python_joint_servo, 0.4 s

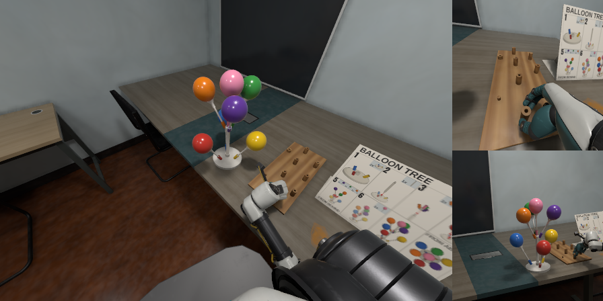R joints -14 11 118 -33 -87 112, 338 -395 44, 45 -10 -89, -18 -98 2, 27, tips 16 28 123, 23 70 125, 6 69 124, -10 40 65, -21 39 59. Torso joints 322. Base. Camera 90 -38 674, 63 -30 -72, -42 -91 2
arm.servo_j([-0.246, 0.200, 2.058, -0.572, -1.513, 1.959])
arm.gripper.move(0.027)
arm.move_thumb(0.016, 0.028, 0.123)
arm.move_index(0.023, 0.070, 0.125)
arm.move_middle(0.006, 0.069, 0.124)
arm.move_ring(-0.010, 0.040, 0.065)
arm.move_little(-0.021, 0.039, 0.059)
torso.move(0.322)
base.move(0.000, 0.000, 0.000)

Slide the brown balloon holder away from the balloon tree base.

arm.servo_j([-0.246, 0.201, 2.058, -0.571, -1.513, 1.959])
arm.gripper.move(0.017)
arm.move_thumb(0.015, 0.031, 0.124)
arm.move_index(0.023, 0.063, 0.126)
arm.move_middle(0.006, 0.064, 0.125)
arm.move_little(-0.021, 0.040, 0.059)
